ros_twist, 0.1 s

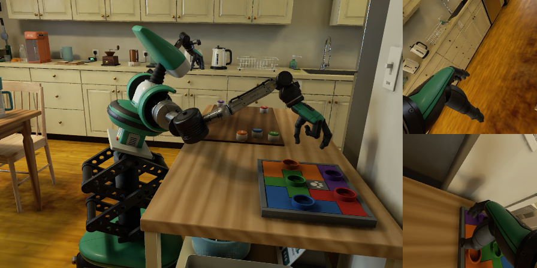R 503 -657 948, 0 -4 -100, 63 -78 3, 63, tips 15 8 124, 24 85 126, 6 86 125, -10 40 66, -22 39 59. L 510 510 1057, 0 0 -100, -87 -49 0, 96, tips 15 12 123, 21 -106 124, 4 -106 125, -12 -107 122, -28 -104 102. Base. Camera -160 -1423 1284, 33 89 -32, 94 -34 2

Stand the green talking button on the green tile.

right_twist: {linear: {x: 0.020, y: 0.239, z: 0.000}, angular: {x: 0.00, y: 0.02, z: 0.57}}
right_gripper: {position: 0.063}
right_thumb: {thumb_x: 0.000, thumb_y: 0.000, thumb_z: 0.000}
right_index: {index_x: 0.000, index_y: 0.000, index_z: 0.000}
right_middle: {middle_x: 0.000, middle_y: 0.000, middle_z: 0.000}
right_ring: {ring_x: 0.000, ring_y: 0.000, ring_z: 0.000}
right_little: {little_x: 0.000, little_y: 0.000, little_z: 0.000}
left_twist: {linear: {x: 0.000, y: 0.000, z: 0.000}, angular: {x: 0.00, y: 0.00, z: 0.00}}
left_gripper: {position: 0.096}
left_thumb: {thumb_x: 0.000, thumb_y: 0.000, thumb_z: 0.000}
left_index: {index_x: 0.000, index_y: 0.000, index_z: 0.000}
left_middle: {middle_x: 0.000, middle_y: 0.000, middle_z: 0.000}
left_ring: {ring_x: 0.000, ring_y: 0.000, ring_z: 0.000}
left_little: {little_x: 0.000, little_y: 0.000, little_z: 0.000}
cmd_vel: {linear: {x: 0.000, y: 0.000}, angular: {z: 0.00}}
